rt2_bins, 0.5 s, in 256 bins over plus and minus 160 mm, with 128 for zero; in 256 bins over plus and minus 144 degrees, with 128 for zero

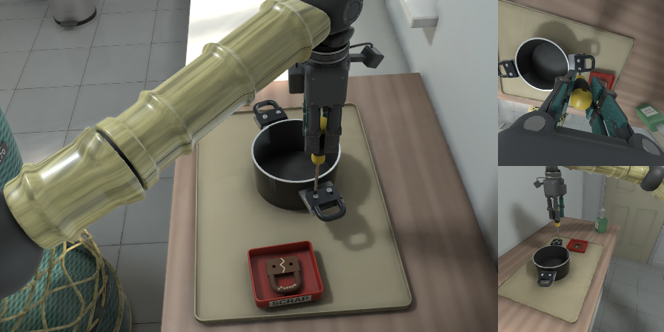R 837 -66 240, 1 0 -100, 15 -99 1, 27. Camera 845 -688 836, -13 67 -73, 99 14 -5

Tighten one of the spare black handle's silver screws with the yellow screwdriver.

0 128 128 128 128 128 135 215
